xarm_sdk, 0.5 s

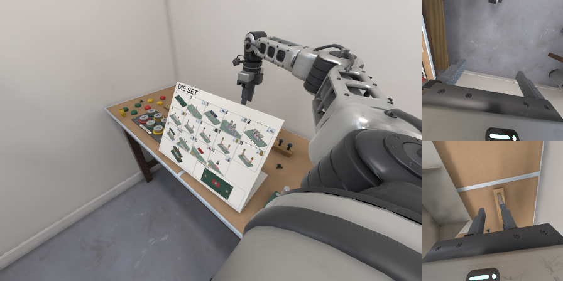R 422 -611 967, -1 0 -100, 4 -100 0, 34. L 450 187 1144, 0 0 -100, 0 100 0, 110. Base. Head -46 40. Camera 99 -61 1265, 53 -55 -64, -72 -70 0
right.set_servo_cartesian([422.5, -610.9, 967.0, -180.0, 0.5, 2.3])
right.set_gripper_position(260)
left.set_servo_cartesian([449.6, 186.8, 1143.6, -179.9, 0.0, -179.9])
left.set_gripper_position(850)
base.move(0.0, 0.0, 0.0)
head.move(-45.8, 40.1)

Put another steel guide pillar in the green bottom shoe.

right.set_servo_cartesian([404.5, -634.7, 935.0, -180.0, 0.4, 0.3])
left.set_servo_cartesian([449.5, 186.8, 1143.5, -180.0, 0.0, -179.9])
